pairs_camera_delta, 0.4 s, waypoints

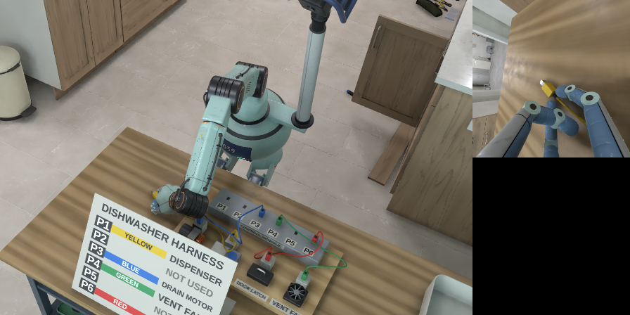R -247 128 1658, -49 -1 87, 33 93 19, 26, tips 0 29 102, 15 9 147, -15 9 147. Base. Camera 1333, 9 -68 -72

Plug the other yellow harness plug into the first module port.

position x=-1 y=+3 z=+4 grip=-1 thumb thumb_x=+0 thumb_y=+0 thumb_z=+0 index index_x=+0 index_y=+0 index_z=+0 middle middle_x=+0 middle_y=+0 middle_z=+0
